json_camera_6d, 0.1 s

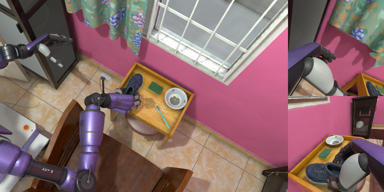R -100 -26 1838, 16 -30 94, 92 38 -4, 55, tips 27 43 217, 36 121 219, 7 126 219, -22 129 213, -48 122 191. L -507 -280 1724, 80 35 49, -11 89 -45, 168, tips 26 17 217, 37 -181 219, 7 -182 219, -22 -183 213, -49 -180 180. Camera 2303, 11 -36 -93
{"right": {"position": [-0.100, -0.026, 1.838], "rotation": [0.349, -0.874, -0.338, 0.923, 0.383, -0.038], "gripper": 0.055, "thumb": [0.027, 0.043, 0.217], "index": [0.036, 0.121, 0.219], "middle": [0.007, 0.126, 0.219], "ring": [-0.022, 0.129, 0.213], "little": [-0.048, 0.122, 0.191]}, "left": {"position": [-0.507, -0.280, 1.724], "rotation": [0.588, -0.305, -0.749, -0.114, 0.886, -0.450], "gripper": 0.168, "thumb": [0.026, 0.017, 0.217], "index": [0.037, -0.181, 0.219], "middle": [0.007, -0.182, 0.219], "ring": [-0.022, -0.183, 0.213], "little": [-0.049, -0.180, 0.180]}}

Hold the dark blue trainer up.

{"right": {"position": [-0.099, -0.030, 1.823], "rotation": [0.354, -0.871, -0.340, 0.921, 0.388, -0.035], "gripper": 0.040, "thumb": [0.028, 0.067, 0.210], "index": [0.036, 0.107, 0.216], "middle": [0.007, 0.115, 0.217], "ring": [-0.022, 0.127, 0.213], "little": [-0.048, 0.121, 0.191]}, "left": {"position": [-0.508, -0.280, 1.725], "rotation": [0.588, -0.305, -0.749, -0.114, 0.886, -0.450], "gripper": 0.150, "thumb": [0.026, 0.007, 0.218], "index": [0.037, -0.167, 0.220], "middle": [0.007, -0.171, 0.219], "ring": [-0.022, -0.171, 0.213], "little": [-0.049, -0.172, 0.185]}}
